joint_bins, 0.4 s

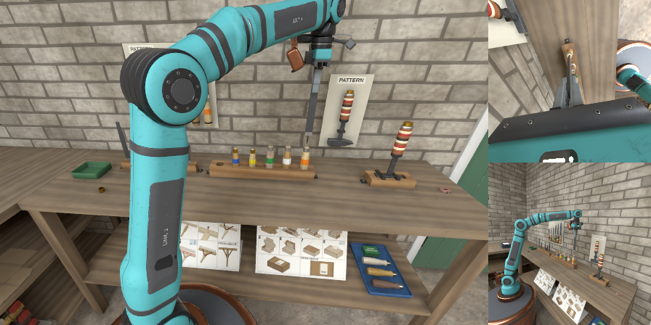R joints 64 9 70 0 101 -130, 360 -605 359, 0 1 -100, -92 40 0, 4. Camera -296 -140 507, 83 -26 -49, -31 -95 -1

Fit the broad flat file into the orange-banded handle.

128 126 138 128 120 128 0
